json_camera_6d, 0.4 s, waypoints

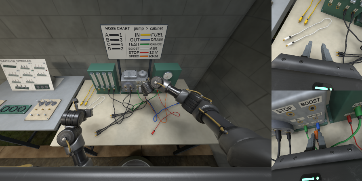R 75 9 809, -1 12 99, 100 -1 1, 12. L -342 146 646, -18 6 98, 98 -8 18, 31. Base. Head 0 48. Camera 718, 0 -67 -74
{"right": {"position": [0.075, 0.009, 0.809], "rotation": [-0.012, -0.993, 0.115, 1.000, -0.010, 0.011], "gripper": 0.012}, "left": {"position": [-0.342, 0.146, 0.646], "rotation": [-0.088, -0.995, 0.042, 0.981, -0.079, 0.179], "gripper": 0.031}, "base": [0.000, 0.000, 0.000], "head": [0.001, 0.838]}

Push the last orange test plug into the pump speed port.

{"right": {"position": [0.076, 0.004, 0.814], "rotation": [-0.005, -0.993, 0.116, 1.000, -0.004, 0.005], "gripper": 0.000}, "left": {"position": [-0.342, 0.146, 0.646], "rotation": [-0.088, -0.995, 0.041, 0.981, -0.079, 0.180], "gripper": 0.031}, "base": [0.000, 0.000, 0.000], "head": [0.001, 0.838]}
